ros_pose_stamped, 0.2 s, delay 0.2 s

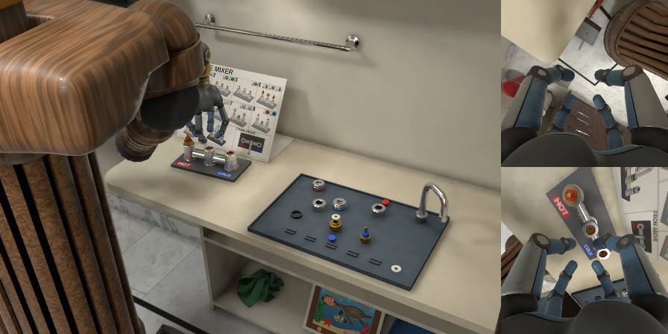R 726 70 153, 1 1 -100, 20 -98 -1, 51, tips 0 -36 179, 36 0 179, 0 35 179, -36 0 179. L 436 299 276, 0 0 -100, -26 -96 0, 60, tips 0 40 179, 39 0 179, 0 -40 179, -40 0 179. Base. Camera -692 -786 1067, 75 37 -54, 40 -91 -6
right_pose: {position: {x: 0.7262, y: 0.0700, z: 0.1530}, orientation: {x: -0.995, y: -0.100, z: -0.007, w: 0.004}}
right_gripper: {position: 0.0514}
right_thumb: {thumb_x: 0.0000, thumb_y: -0.0355, thumb_z: 0.1787}
right_index: {index_x: 0.0356, index_y: -0.0001, index_z: 0.1786}
right_middle: {middle_x: -0.0002, middle_y: 0.0355, middle_z: 0.1788}
right_ring: {ring_x: -0.0357, ring_y: 0.0004, ring_z: 0.1790}
left_pose: {position: {x: 0.4362, y: 0.2993, z: 0.2756}, orientation: {x: -0.991, y: 0.133, z: -0.001, w: 0.001}}
left_gripper: {position: 0.0601}
left_thumb: {thumb_x: 0.0000, thumb_y: 0.0398, thumb_z: 0.1788}
left_index: {index_x: 0.0394, index_y: 0.0000, index_z: 0.1787}
left_middle: {middle_x: 0.0000, middle_y: -0.0398, middle_z: 0.1788}
left_ring: {ring_x: -0.0396, ring_y: 0.0000, ring_z: 0.1786}
base: {forward: 0.0000, left: 0.0000, turn_left: 0.000}

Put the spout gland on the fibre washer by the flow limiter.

right_pose: {position: {x: 0.6913, y: -0.0273, z: 0.1433}, orientation: {x: -0.988, y: -0.153, z: 0.000, w: 0.000}}
right_gripper: {position: 0.0512}
right_index: {index_x: 0.0357, index_y: -0.0001, index_z: 0.1786}
right_middle: {middle_x: -0.0002, middle_y: 0.0356, middle_z: 0.1788}
right_ring: {ring_x: -0.0358, ring_y: 0.0004, ring_z: 0.1789}
left_pose: {position: {x: 0.4363, y: 0.2994, z: 0.2756}, orientation: {x: -0.991, y: 0.133, z: -0.001, w: 0.001}}
left_gripper: {position: 0.0598}
left_index: {index_x: 0.0397, index_y: 0.0000, index_z: 0.1788}
left_middle: {middle_x: 0.0000, middle_y: -0.0399, middle_z: 0.1785}
left_ring: {ring_x: -0.0399, ring_y: 0.0000, ring_z: 0.1788}
base: {forward: 0.0001, left: 0.0000, turn_left: 0.000}
